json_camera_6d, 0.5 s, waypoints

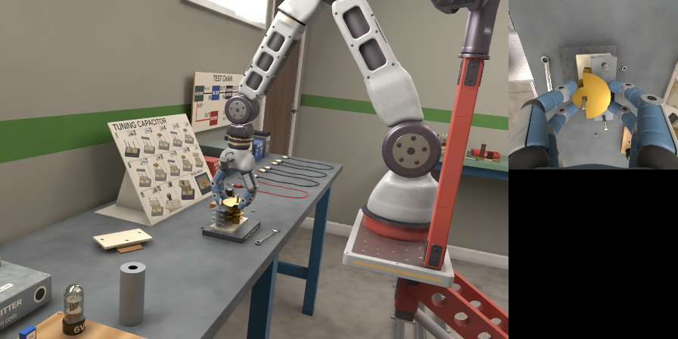R -58 85 1200, -11 96 24, -93 -18 31, 44, tips 19 -30 146, 18 30 146, -18 30 146, -18 -31 146. Base. Camera 442, 9 -97 -22
{"arm": {"position": [-0.058, 0.085, 1.200], "rotation": [-0.346, 0.193, -0.918, -0.932, -0.184, 0.313], "gripper": 0.044, "thumb": [0.019, -0.030, 0.146], "index": [0.018, 0.030, 0.146], "middle": [-0.018, 0.030, 0.146], "ring": [-0.018, -0.031, 0.146]}, "base": [0.000, 0.000, 0.000]}

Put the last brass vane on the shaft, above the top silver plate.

{"arm": {"position": [-0.058, 0.085, 1.200], "rotation": [-0.346, 0.193, -0.918, -0.932, -0.185, 0.313], "gripper": 0.053, "thumb": [0.019, -0.035, 0.146], "index": [0.018, 0.035, 0.146], "middle": [-0.018, 0.035, 0.146], "ring": [-0.018, -0.036, 0.146]}, "base": [0.000, 0.000, 0.000]}
